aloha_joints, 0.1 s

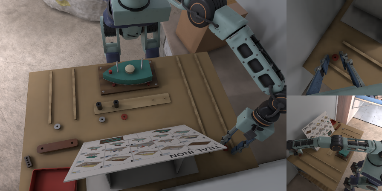R joints -28 79 -3 29 -16 66 76, 725 261 38, 25 -22 -94, -67 -74 0, 39. Torso joints 383. Base. Camera 795 -154 747, -43 16 -89, 20 98 7
[-0.492, 1.371, -0.059, 0.509, -0.287, 1.153, 1.323, 0.28, 0.383, 0.000, 0.000, 0.000]

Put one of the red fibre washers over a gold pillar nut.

[-0.493, 1.398, -0.062, 0.499, -0.287, 1.135, 1.330, 0.28, 0.383, 0.000, 0.000, 0.000]
